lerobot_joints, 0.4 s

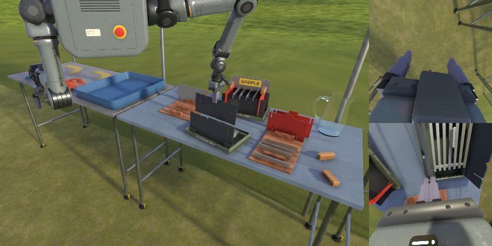R joints 40 105 -97 116 -33 -10 57, 156 -542 1064, 1 0 -100, -61 79 0, 3. L joints -10 -3 27 112 10 -102 -37, 321 419 1043, 0 0 -100, 0 -100 0, 94. Torso joints 702. Base. Camera -1035 -107 1592, 86 -18 -48, -20 -98 0
{"right_j1.pos": 39.7, "right_j2.pos": 105.1, "right_j3.pos": -97.1, "right_j4.pos": 116.2, "right_j5.pos": -32.9, "right_j6.pos": -10.2, "right_j7.pos": 56.9, "right_grip.pos": 3, "left_j1.pos": -10.1, "left_j2.pos": -2.9, "left_j3.pos": 27.2, "left_j4.pos": 112.3, "left_j5.pos": 10.0, "left_j6.pos": -102.3, "left_j7.pos": -37.1, "left_grip.pos": 100, "t1.pos": 702.3, "forward.pos": 0.0, "left.pos": 0.0, "turn_left.pos": 0.0}

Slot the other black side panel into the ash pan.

{"right_j1.pos": 35.7, "right_j2.pos": 110.2, "right_j3.pos": -104.7, "right_j4.pos": 113.6, "right_j5.pos": -21.3, "right_j6.pos": -5.8, "right_j7.pos": 50.9, "right_grip.pos": 1, "left_j1.pos": -10.0, "left_j2.pos": -2.8, "left_j3.pos": 27.1, "left_j4.pos": 112.3, "left_j5.pos": 10.0, "left_j6.pos": -102.2, "left_j7.pos": -37.0, "left_grip.pos": 100, "t1.pos": 702.5, "forward.pos": 0.1, "left.pos": -0.2, "turn_left.pos": 0.0}
